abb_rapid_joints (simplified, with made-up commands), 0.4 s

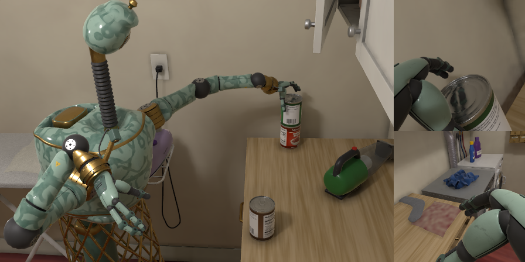R joints 159 86 83 131 -100 -107 119, 337 -314 1250, 72 30 -63, 37 -93 -2, 81, tips 13 -10 103, 18 89 104, 3 90 105. L joints 109 72 64 45 61 43 -108, 442 636 1064, 40 19 -90, -20 -94 -28, 81, tips 13 24 96, 18 -102 96, 3 -103 97. Torso joints 733. Camera 743 -894 1830, -37 79 -50, 92 39 -7
T_ROB_R: MoveAbsJ [159.2,85.9,83.4,130.7,-99.6,-106.6,118.9], v10, fine, tool0;
T_ROB_R: g_MoveTo 80.6;
T_ROB_R: Set_thumb [12.6,-10.3,103.3];
T_ROB_R: Set_index [17.8,89.0,104.3];
T_ROB_R: Set_middle [3.4,89.6,105.3];
T_ROB_L: MoveAbsJ [109.3,71.5,64.3,45.2,60.8,42.8,-107.7], v10, fine, tool0;
T_ROB_L: g_MoveTo 80.6;
T_ROB_L: Set_thumb [12.6,23.6,95.6];
T_ROB_L: Set_index [18.0,-102.5,96.0];
T_ROB_L: Set_middle [3.3,-102.6,97.0];
Set_torso [733.0];

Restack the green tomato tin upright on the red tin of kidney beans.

T_ROB_R: MoveAbsJ [159.3,85.9,83.5,130.7,-99.5,-106.6,118.9], v10, fine, tool0;
T_ROB_L: MoveAbsJ [120.2,75.6,65.8,50.7,57.6,51.4,-113.7], v150, fine, tool0;
T_ROB_L: g_MoveTo 80.1;
T_ROB_L: Set_thumb [12.4,24.0,95.5];
T_ROB_L: Set_index [17.2,-103.2,95.3];
T_ROB_L: Set_middle [3.3,-102.7,96.7];
